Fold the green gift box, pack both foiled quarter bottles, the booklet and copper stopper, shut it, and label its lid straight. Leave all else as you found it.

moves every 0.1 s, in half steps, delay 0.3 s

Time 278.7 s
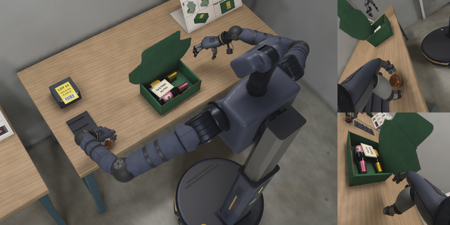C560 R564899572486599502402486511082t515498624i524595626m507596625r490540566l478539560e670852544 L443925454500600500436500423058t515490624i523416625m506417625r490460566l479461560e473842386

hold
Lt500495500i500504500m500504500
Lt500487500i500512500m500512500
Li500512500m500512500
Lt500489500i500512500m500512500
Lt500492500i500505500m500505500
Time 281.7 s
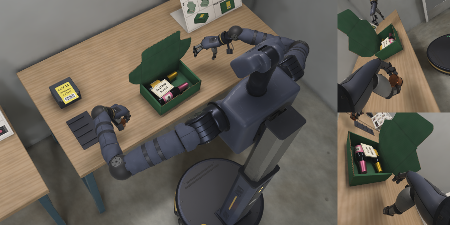C560 R564899572486599502402486511082t515498624i524595626m507596625r490540566l478539560e670853545 L465905477500600500436500423030t515477624i524433625m506431625r490457556l478458551e470838388

L568480572
L567478573
L567478573e498518566
L568480572
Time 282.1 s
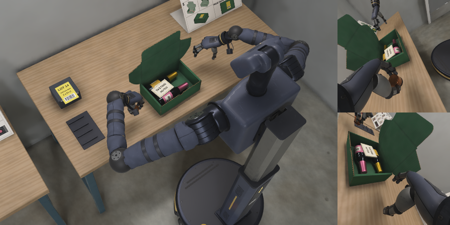C560 R564899572486599502402486511082t515498624i524595626m507596625r490540566l478539560e670853545 L481900493500600500436500423030t515477624i524433625m506431625r490457556l478458551e469844399

L568482572
L568488572
L569492575
L569498575
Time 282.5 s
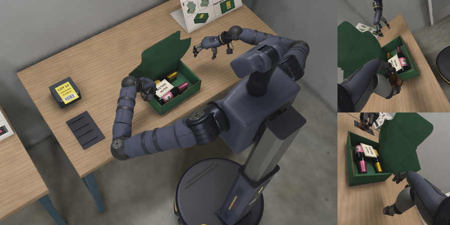C560 R564899572486599502402486511082t515498624i524595626m507596625r490540566l478539560e670852544 L496896510500600500436500423030t515477624i524433625m506431625r490457556l478458551e470849415

L569502575
L569502575
L570504573
L568504572
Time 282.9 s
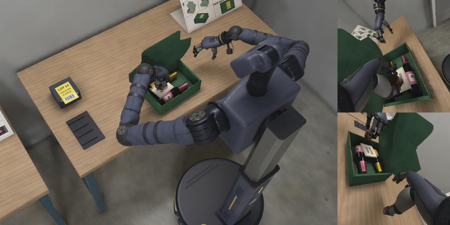C560 R564899572486599502402486511082t515498624i524595626m507596625r490540566l478539560e670852544 L511895526500600500436500423030t515477624i524433625m506431625r490457556l478458551e475853433

L567510571e540502576
L554526561
L538544549
L518560529
